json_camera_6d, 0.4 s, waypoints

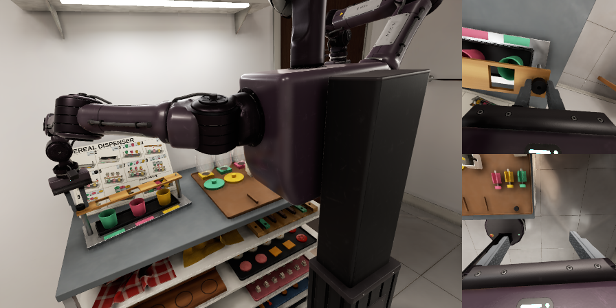R 451 -273 1001, 8 93 36, 85 -25 46, 110. L -526 179 807, 8 93 36, -75 29 -59, 26. Base. Camera 1355, -8 -93 -36
{"right": {"position": [0.451, -0.273, 1.001], "rotation": [-0.517, -0.273, 0.811, 0.852, -0.252, 0.459], "gripper": 0.110}, "left": {"position": [-0.526, 0.179, 0.807], "rotation": [0.653, 0.226, -0.723, -0.753, 0.292, -0.589], "gripper": 0.026}, "base": [0.000, 0.000, 0.000]}

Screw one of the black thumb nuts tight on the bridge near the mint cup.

{"right": {"position": [0.451, -0.273, 1.002], "rotation": [-0.517, -0.273, 0.811, 0.852, -0.251, 0.459], "gripper": 0.110}, "left": {"position": [-0.525, 0.179, 0.807], "rotation": [-0.134, 0.369, -0.920, -0.988, 0.024, 0.154], "gripper": 0.000}, "base": [0.000, 0.000, 0.000]}
